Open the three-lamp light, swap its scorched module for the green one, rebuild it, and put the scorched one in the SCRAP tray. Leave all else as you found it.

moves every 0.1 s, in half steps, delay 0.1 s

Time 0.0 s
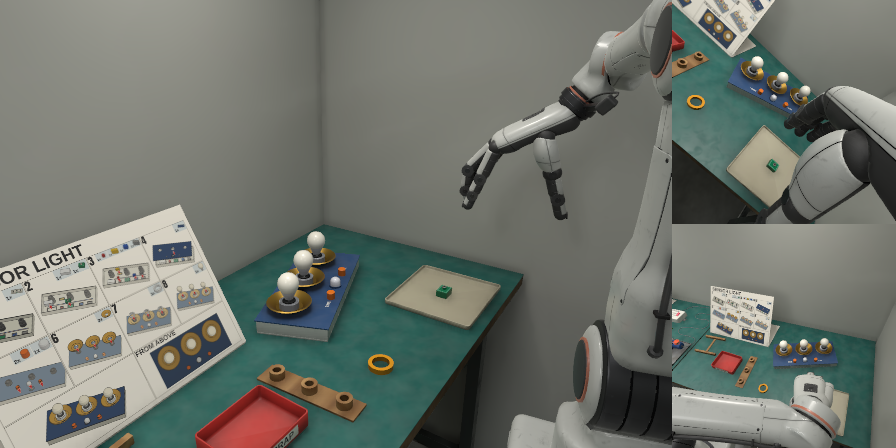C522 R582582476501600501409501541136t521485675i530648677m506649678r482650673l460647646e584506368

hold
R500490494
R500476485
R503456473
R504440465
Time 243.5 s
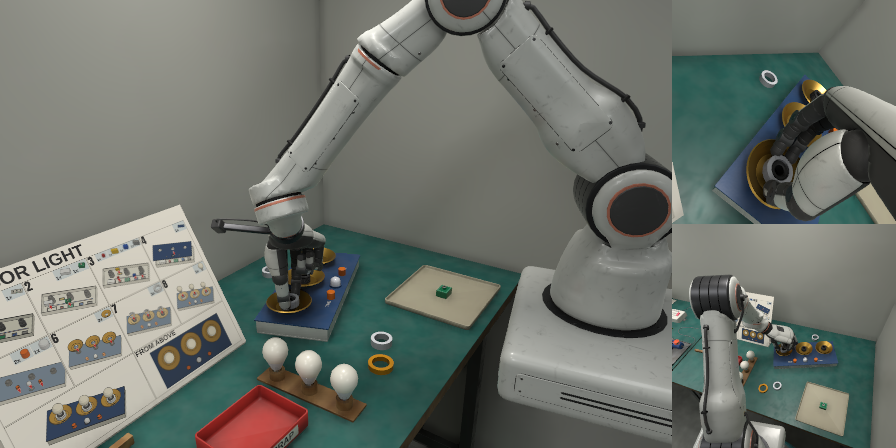C522 R472634485501600500496500600033t521536676i533589677m509591677r486560580l469559572e543493435

R500500500501424503500
R502500501501442503500
R499500502499450502500
R501498503499456502500
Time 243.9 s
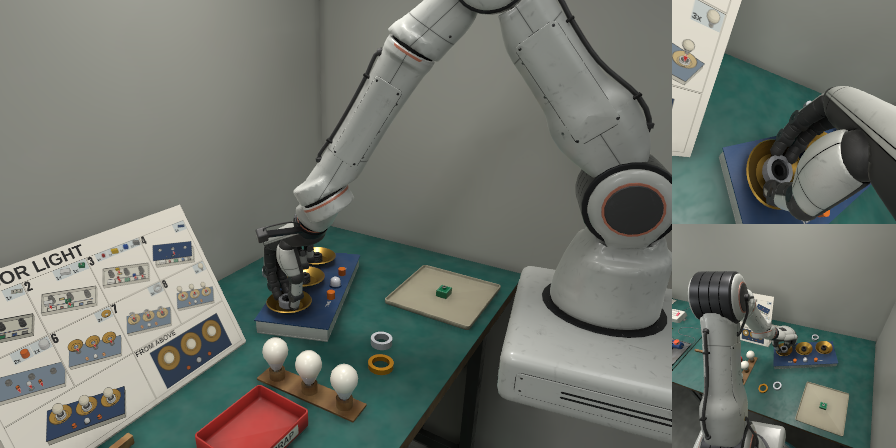C522 R472634484501600501443500582033t521537676i534589677m509592677r486560579l469559572e552487438

R501496503499476502500
R501492503
R498488504
R499486502
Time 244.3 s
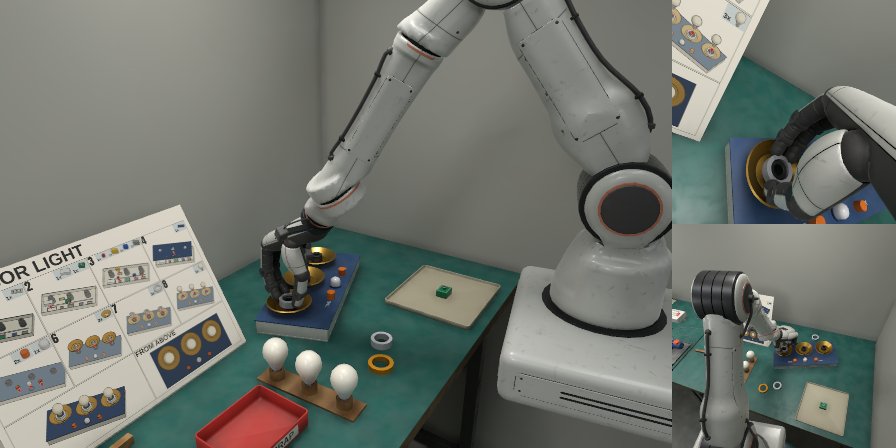C522 R472634484501600500431501572033t521537676i534590677m509592678r486560579l469559572e555485440

hold
hold
hold
hold
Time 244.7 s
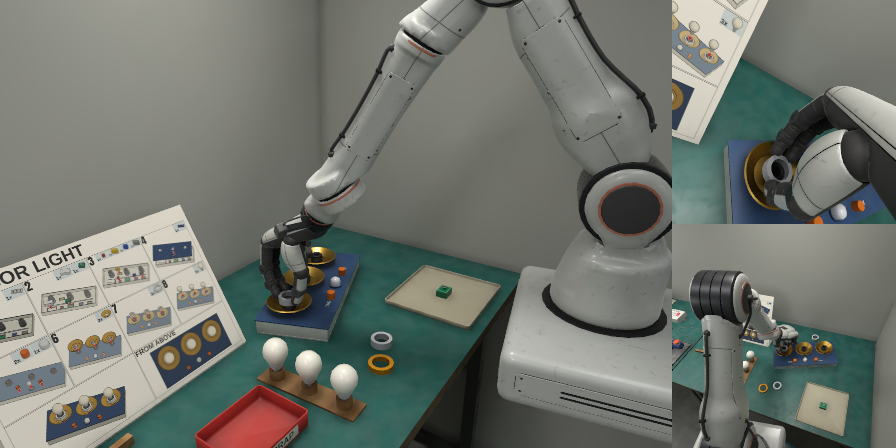C522 R472633484501600500431501573033t521537676i534590677m509592678r486560579l469559572e556485440

hold
R501496503
hold
hold
R501486503
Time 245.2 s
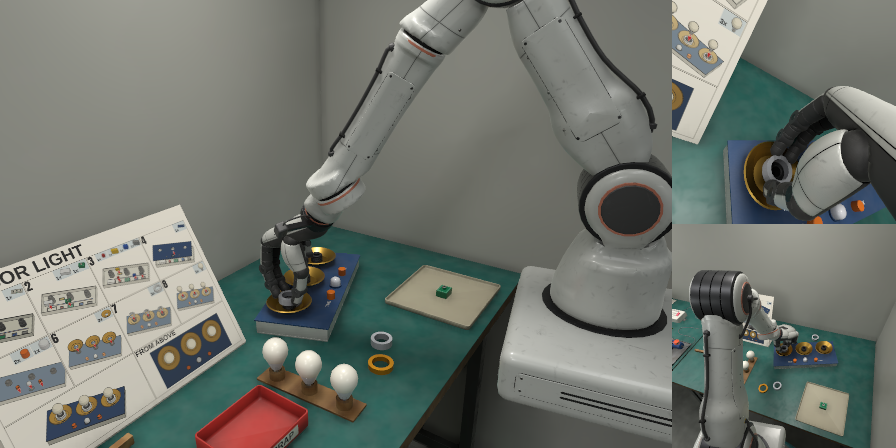C522 R472633484501600500431501573033t521537676i534590677m509592678r486560579l469559572e556485440

R504474500499504502500
R521466491499520502500
R543472479500536500500
R562484470501552498500
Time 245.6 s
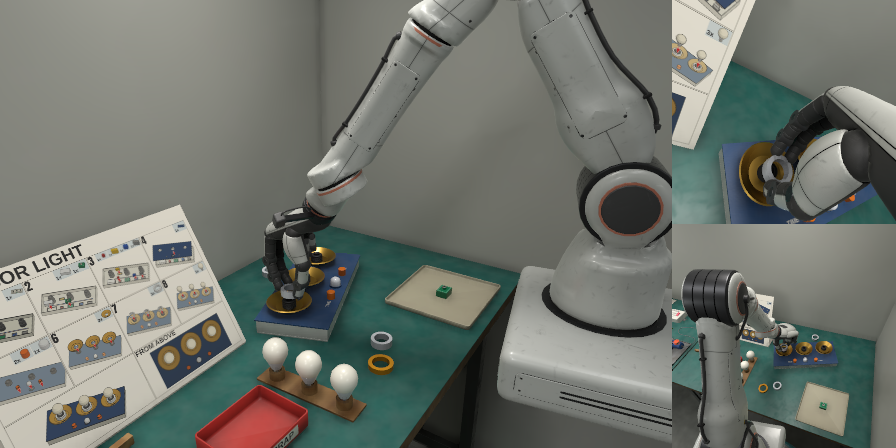C522 R475627483499600500439500579033t521537676i534590677m509592678r486560579l469559572e559482438

R574500463501562498500
R574510463499566497500
R568512467499566497500
R565512468499566497500
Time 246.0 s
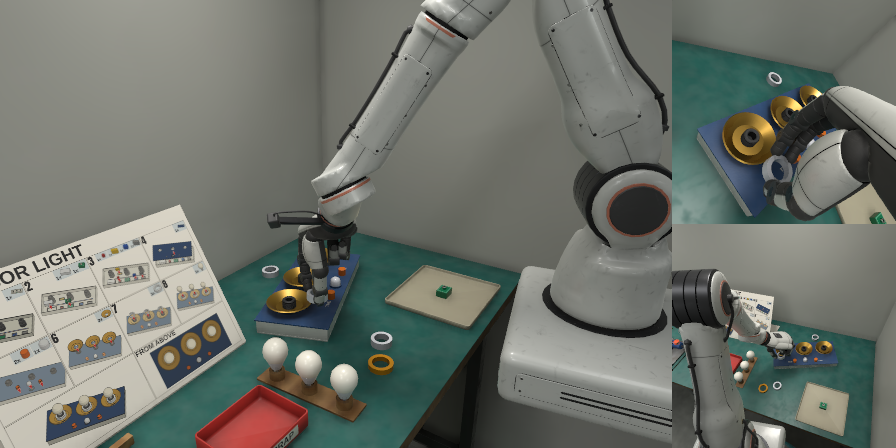C522 R489627476499600500482500598033t521537676i534590677m509592678r486560579l469559572e562480431

R563510468499566497500
R563510468499568497500
R565510468497566497500
R568512467497566497500t499518496i499494499r499501500
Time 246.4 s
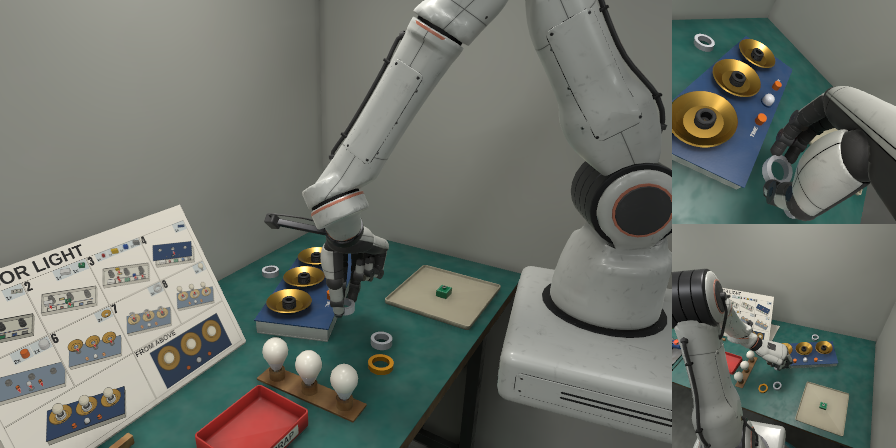C522 R503629469498600501532500595033t521537676i534590677m509592678r486560579l469559572e559481427

R570512466497566497500
R568510467499560497500
R562508470499550497500
R549508475497536497500
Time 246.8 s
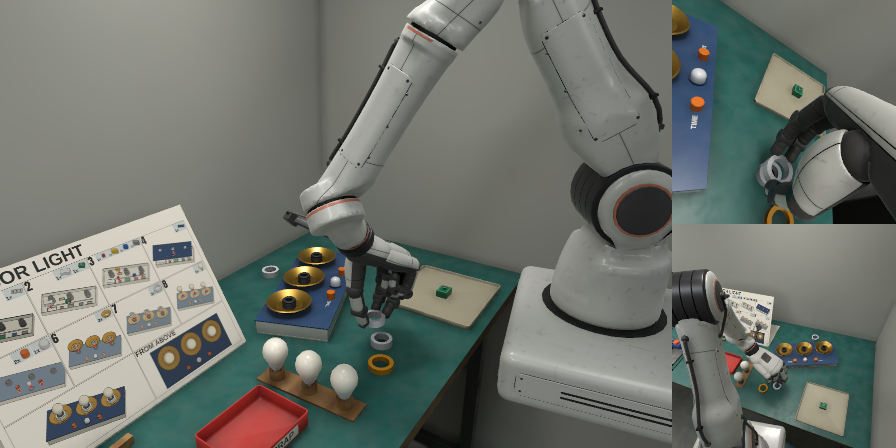C522 R517631462499600501571500570033t520538676i534590678m509593678r485561580l469559572e557482427

R535506484496524498500
R520502493498512499500
hold
hold
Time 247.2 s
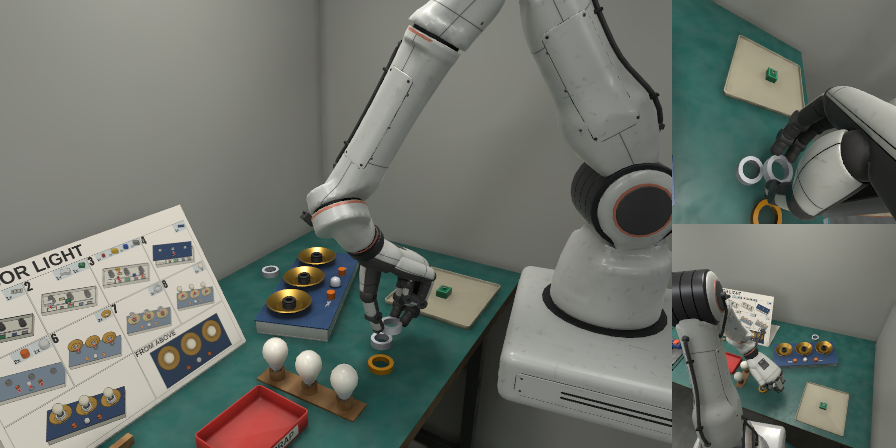C522 R523632458500600500581500559033t520538676i534590678m509593678r485561580l469559572e557482427

Rt501517496m500490496
R502500501
hold
R502500501
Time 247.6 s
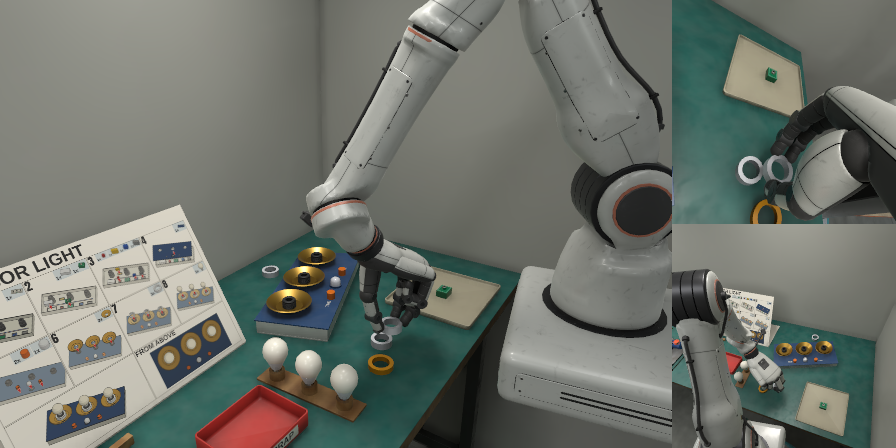C522 R523633458500600500581500559033t520538676i534590678m509593678r485561580l469559572e557482427

hold
R503500499
hold
R502500501
hold
R497502507
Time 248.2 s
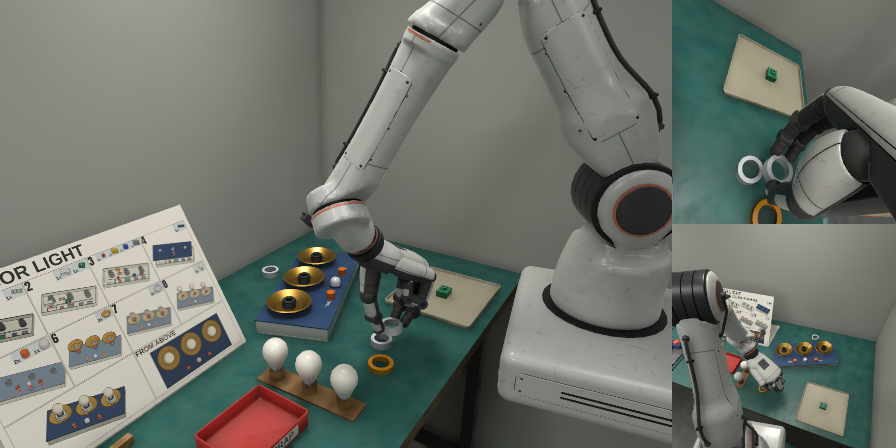C522 R523633458500600500581500559033t520538676i534590678m509593678r485561580l469559572e556482427

R490506520
R485514526
R484518524t502517496i499493498
R489522515
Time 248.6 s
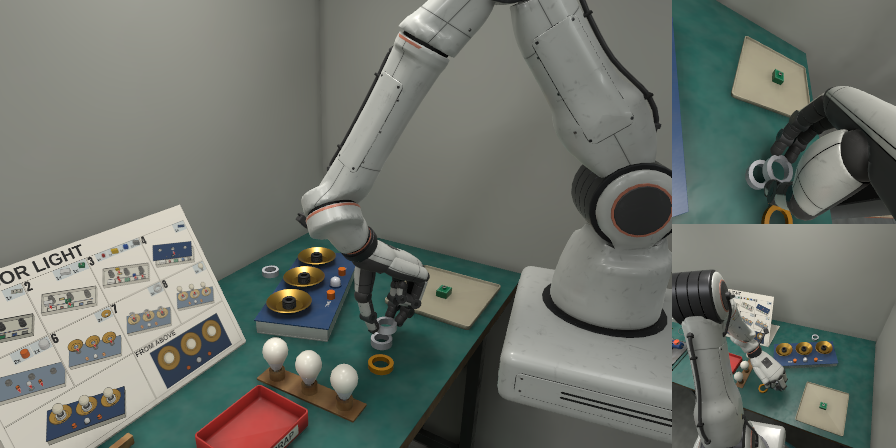C522 R521635462500600500581500559033t520538676i534590678m509593678r485561580l469559572e554484429

R497524507
R501524503
R502520501
R503512499
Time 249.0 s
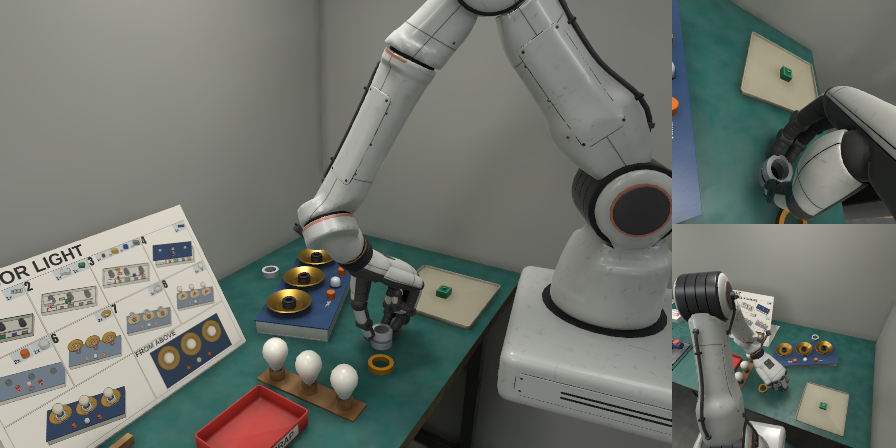C522 R520641464500600500581500559033t521537676i534590678m509592678r485561580l469559572e549488431

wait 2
Rt501513497i499495498m500493497
Rt500504499i500498499m500497499
R502500501t500499500i500501500m500501500
Rt500499500i500501500m500501500
Rt500499500i500502500m500502500
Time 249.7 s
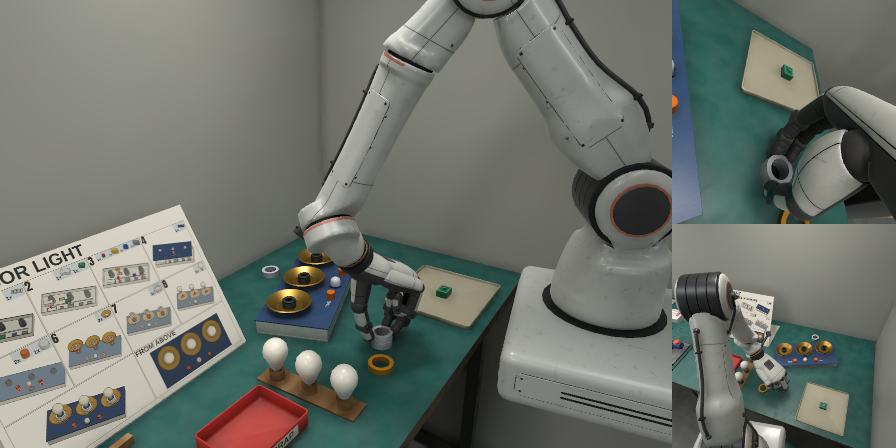C522 R520641464500600500581500559036t521535676i534591678m509594677r485561580l469559572e548488431

Rt500498500i500502500m500502500
Rt500495500i500508500m500506500r500499502l500499502
Rt500494500i500509500m500507500r500498506
Rt500497500r500498505l501497507
R502496501t500500501r500498509l501499504
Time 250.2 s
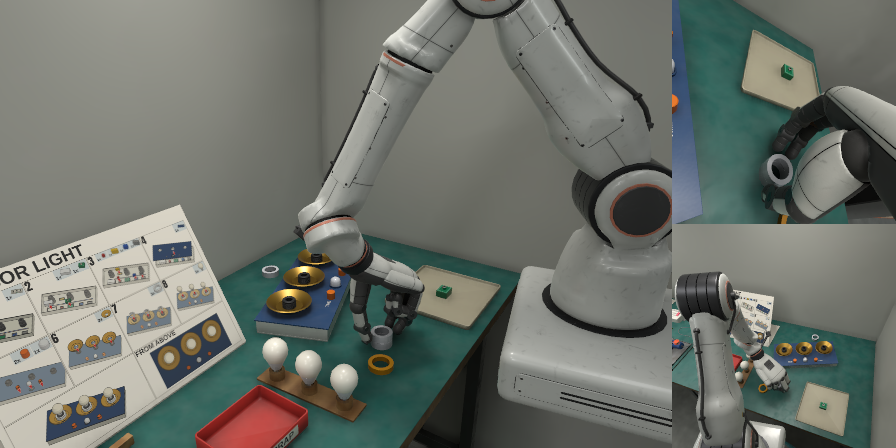C522 R520642464500600500581500559049t521530676i534600678m509601677r486559584l468558574e548488431

R502480501t500501500i499501500l501498507
R500462504t500498500i499503500m500503500r500499506l501499506
R492454520t500492500i500509501m500509501l501498504
R482456544t500486500i500514500m500514500r500500502l501500502
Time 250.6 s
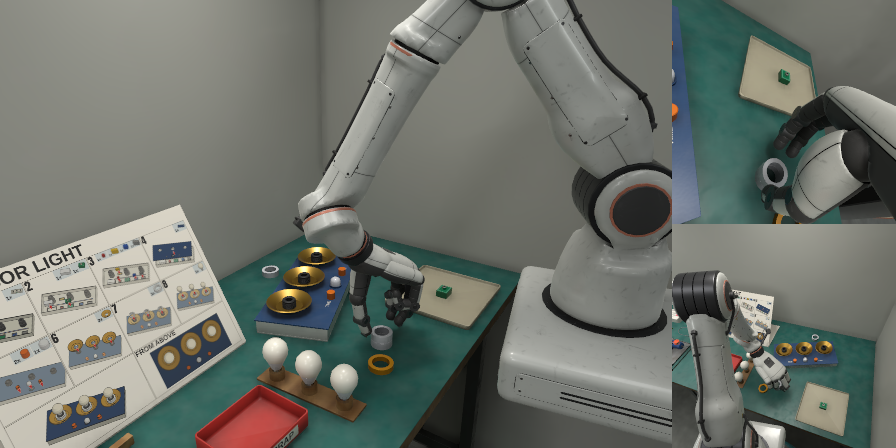C522 R519636465500600500581500559053t521529677i533603678m509604678r486557592l469556583e551486430

R472468568t500483500i500516500m500516500l501500501
R463482584t500483500i500517500m500517500r500500501
R460490592t500484500i500515500m500515500l500500501
R460492592503500499500t500490500
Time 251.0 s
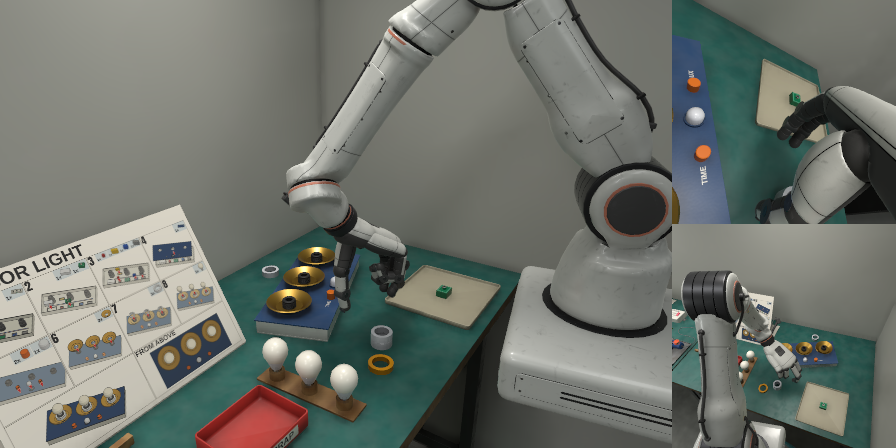C522 R512630480500600499581500559094t521509677i534625678m509625678r486557594l470555584e553486436

R460492592
R461494590
R460492592503500499500
R460492592
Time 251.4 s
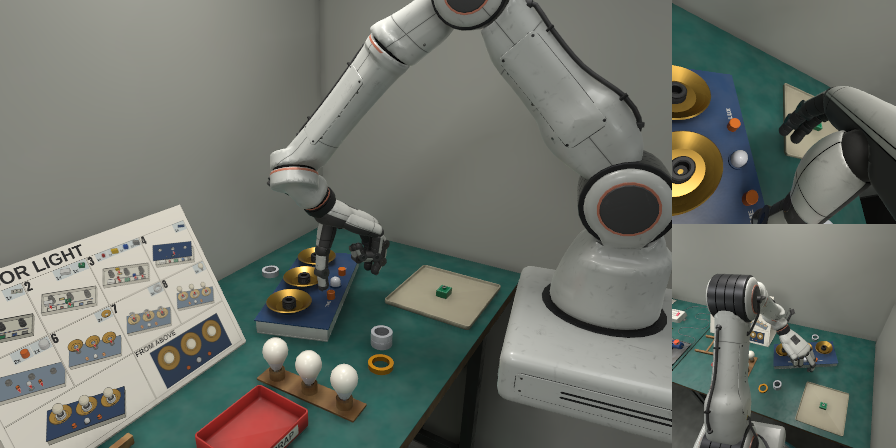C522 R503629500501600499581499559108t521502677i534631678m509631678r486557594l469555585e547492445

R458492591
R461492590504500502500
R462492586
R465494579
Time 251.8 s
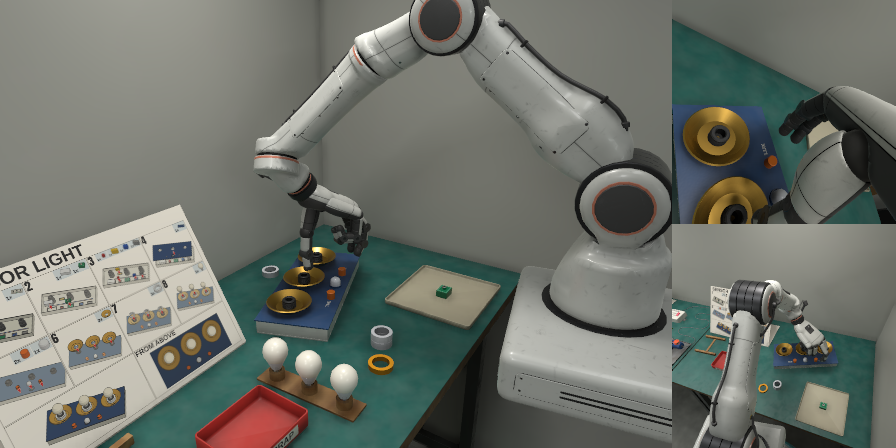C522 R494627520502600500581498558108t521502677i534631678m509631678r486557594l469555585e542501454

R470494568
R475494555
R481494542
R488496530
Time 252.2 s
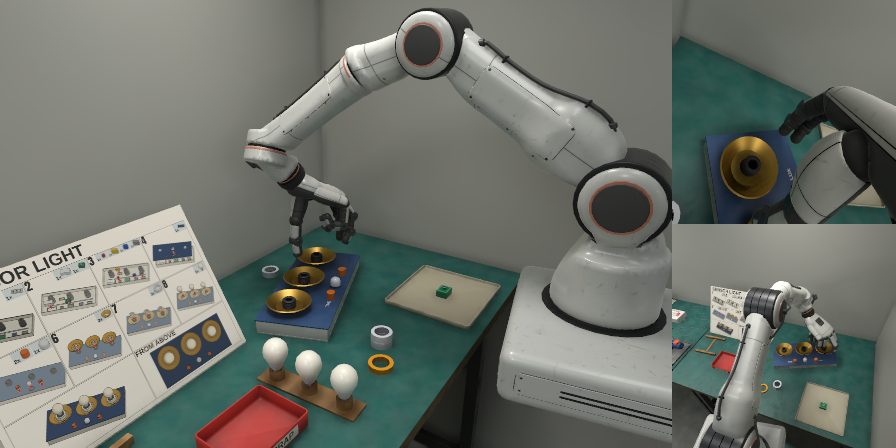C522 R488626535502600500581498559108t521502677i534631678m509631678r486557594l469555585e538510461

R496498514
hold
R501498498
hold
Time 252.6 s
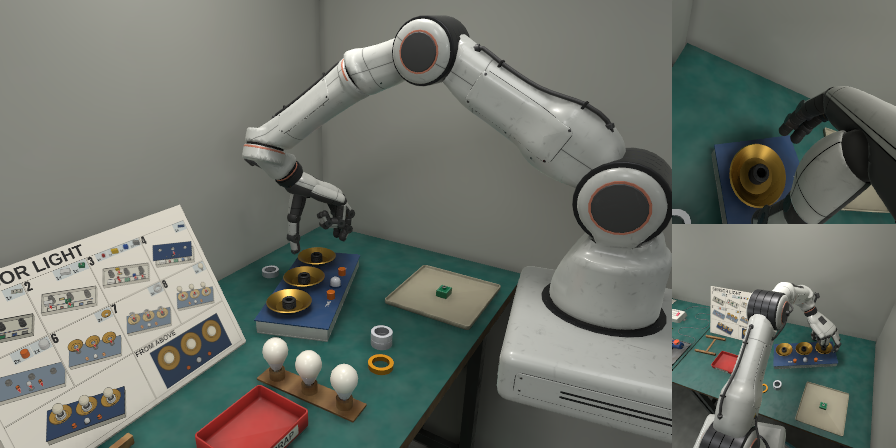C522 R487626537502600501581498559108t521502677i534631678m509631678r486557594l469555585e538512463

R500500500
R498510506
R494520510
R494526510
R498528506
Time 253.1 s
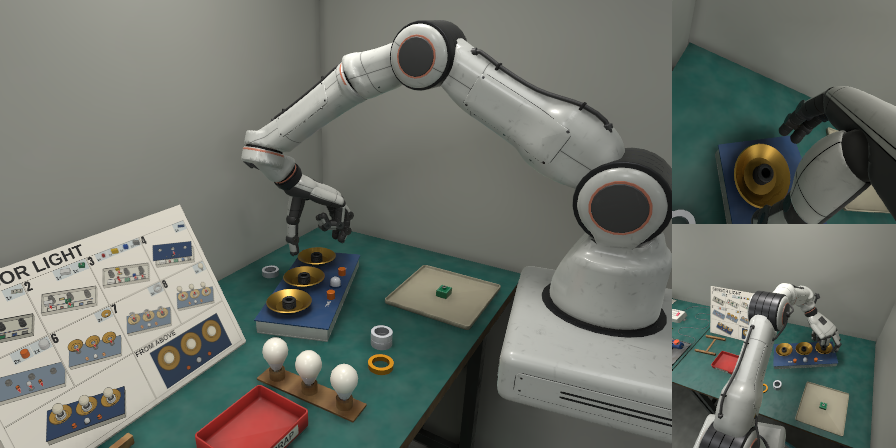C522 R486628539502600501581498559108t521502677i534631678m509631678r486557594l469555585e536515464

R501528503
R502526501
R500520500
R501516498
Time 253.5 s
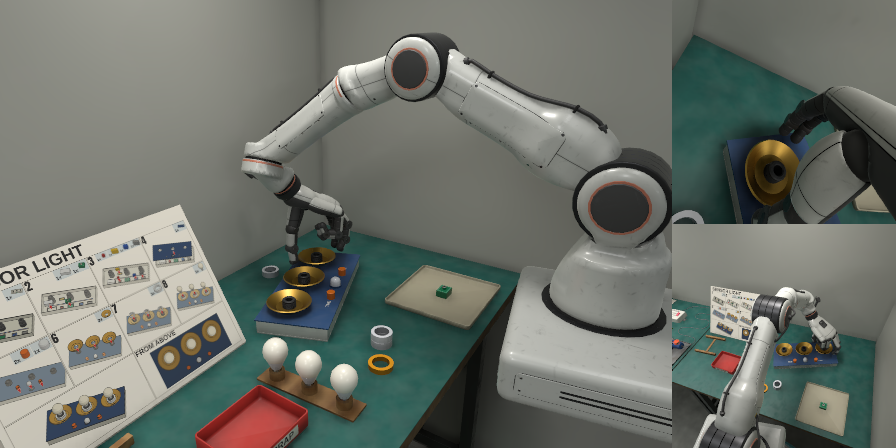C522 R485634540502600501581498559108t521502677i534631678m509631678r486557594l469555585e535519465

R503508499
hold
hold
Rt500502500i500497500m500497500
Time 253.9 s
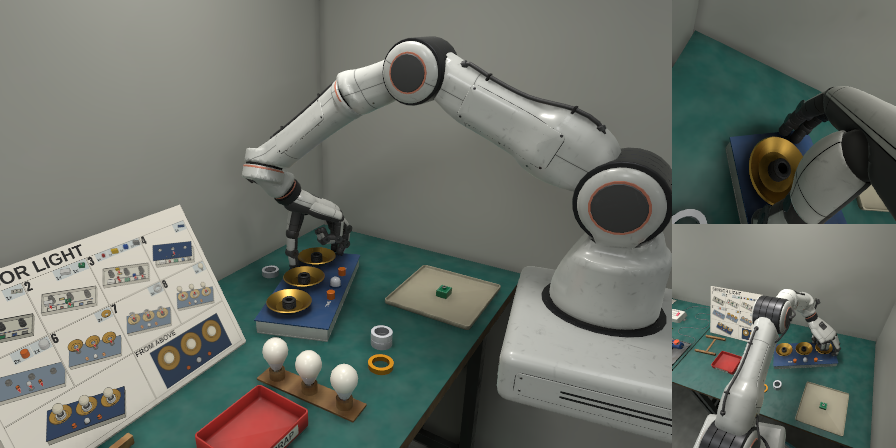C522 R485637540502600501581498559108t521502677i534631678m509631678r486557594l469555585e534520466

Rt500508500i500491500m500492500
Rt500511500i500489500m500489500
Ri500494500m500495500
Rt500504500i500497500m500496500
Rt501500500m500499500
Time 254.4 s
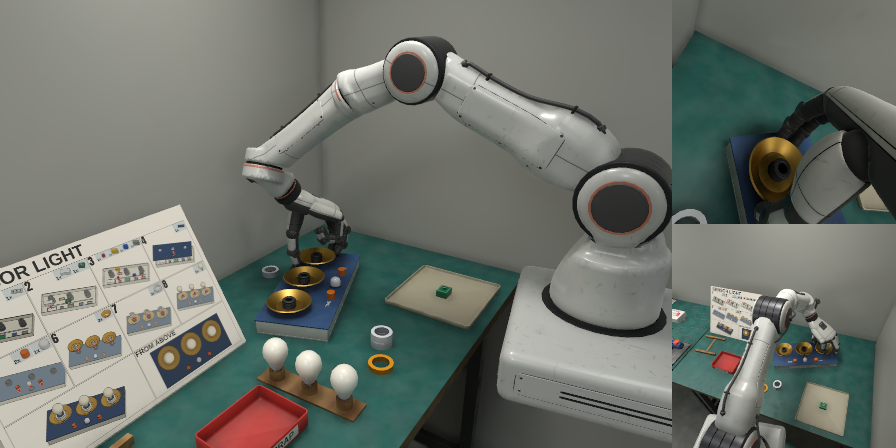C522 R485637540502600501581498559090t521510677i534621678m509622678r486557594l469555585e534520466

Rt500504500i500497500m500497500r500501497l501501497
Rr500500496l501501496
R501500498t500506500i500497500m500496500r500500496
Ri500497500r500500496l501501496
Ri500496500r500500496
Rr500501496l500501497
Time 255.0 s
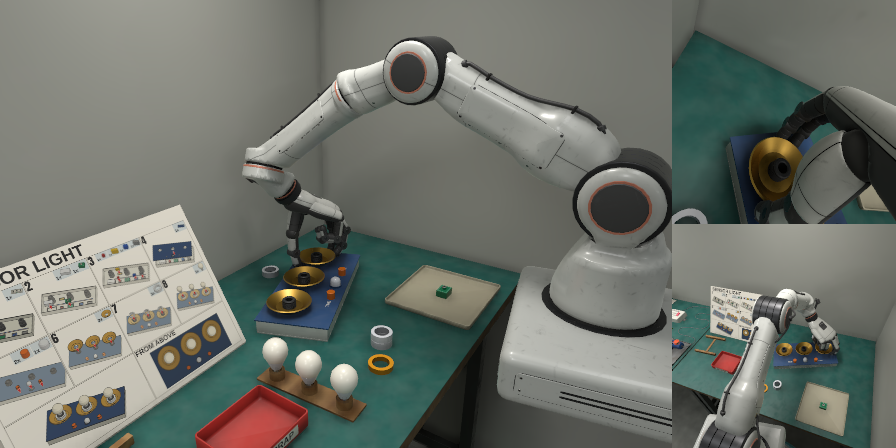C522 R485637540502600501581498559088t521510677i534620678m509621678r486557589l470557580e534520466

R503500499501500498500r500501496l500501497
hold
Rr500502498
R503498499
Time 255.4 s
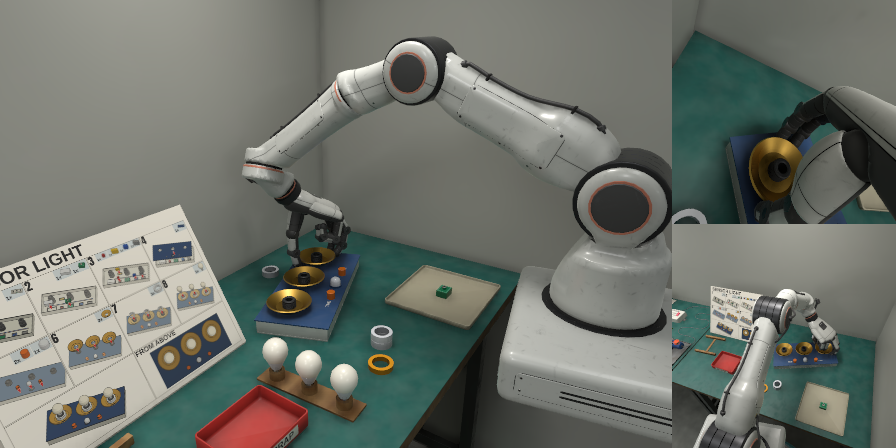C522 R485637540502600501581498559088t521510677i534619678m509620678r486558584l470558576e534520466

R503490499
R501478498
R500466500
R503460503
R512458524500496500500
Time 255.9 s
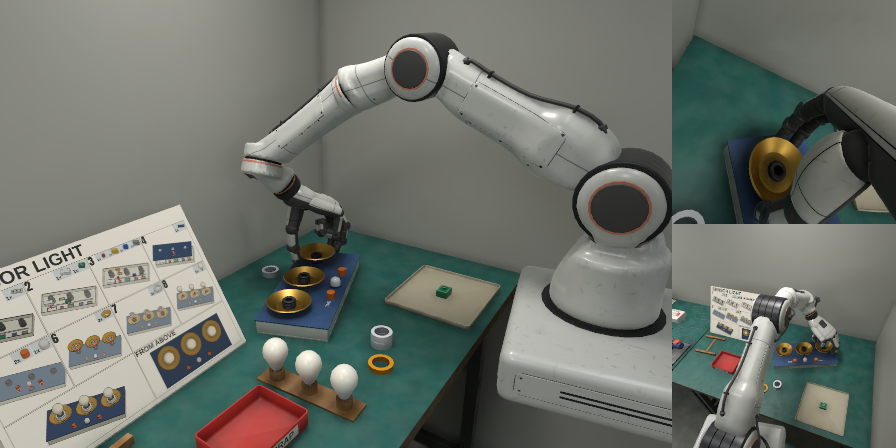C522 R485633540502600501581497559088t521510677i534619678m509620678r486560583l470558576e535518465

R521458548500494500500
R529472571500492500500
R535488584500490500500
R536500586500488500500
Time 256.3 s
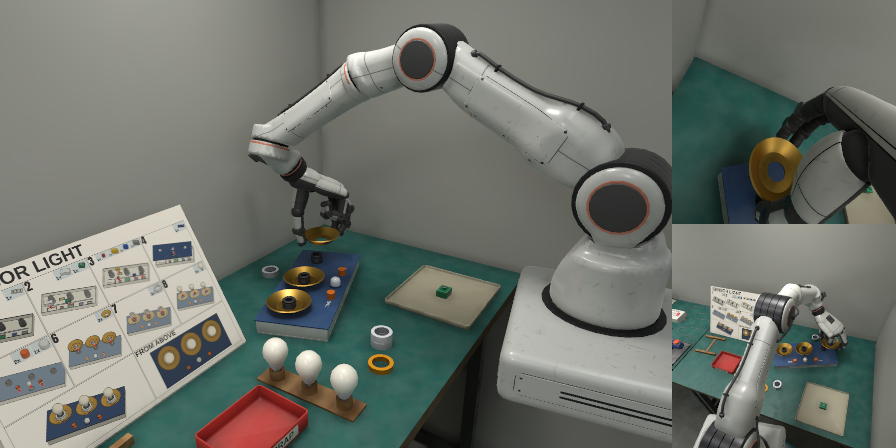C522 R489625550502600501578497562088t521510677i534619678m509620678r486560583l470558576e539515468

R534506585502488501500
R531518578502490501500
R529530566502492501500
R520540545502492501500
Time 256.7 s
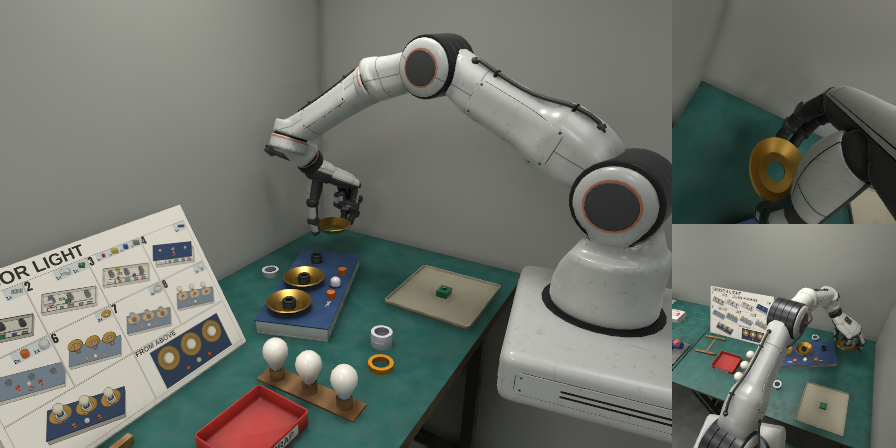C522 R496627568503600501573498568088t521510677i534619678m509620678r486560583l470558576e542520476

R511542526504494502500
R504536512
R503526503502498501500
R503512499
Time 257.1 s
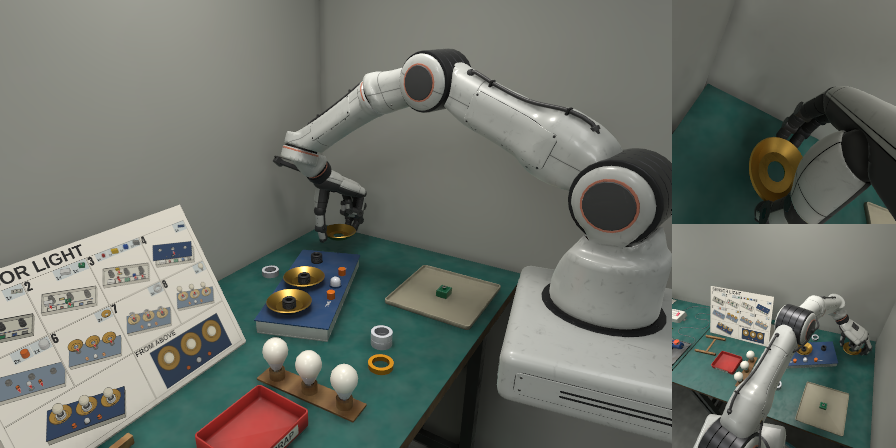C522 R499636576502600501570498571088t521510677i534619678m509620678r486560583l470558576e543526481

hold
R501498498
hold
hold
hold
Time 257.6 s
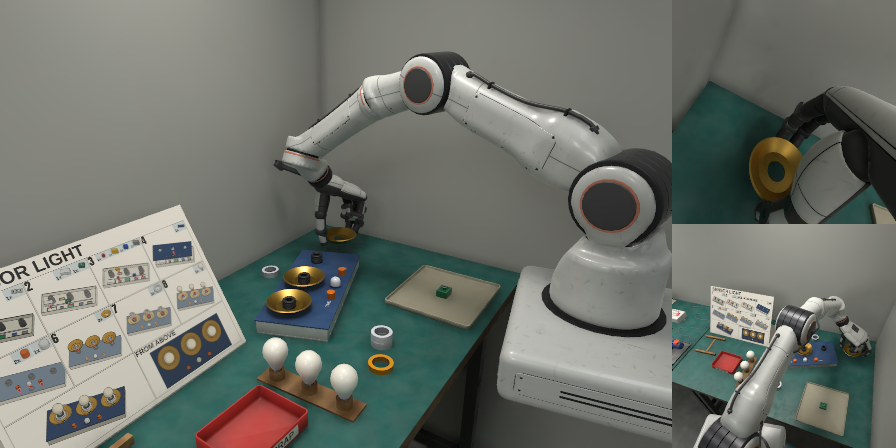C522 R499638576502600502569497572088t521510677i534619678m509620678r486560583l470558576e543527481

R499498497
R500496496
hold
R501496498
hold
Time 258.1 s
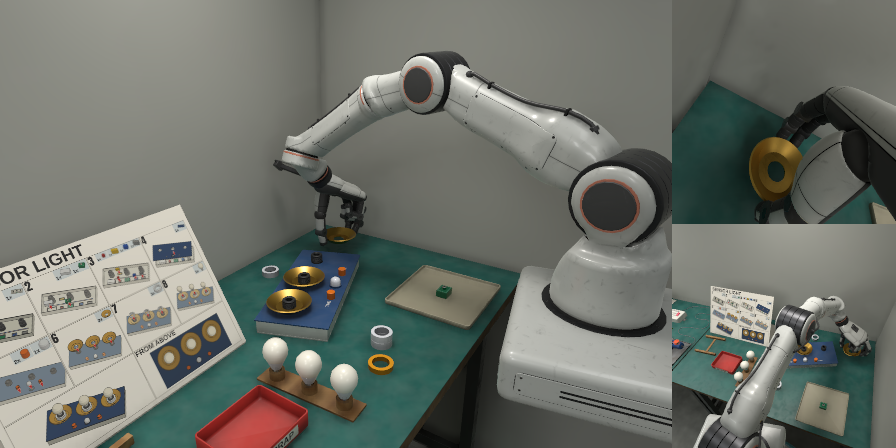C522 R499637575502600502569497572088t521510677i534619678m509620678r486560583l470558576e543526481

hold
R502510501497500501500
R501522503
R501526503498500499500
R500522500
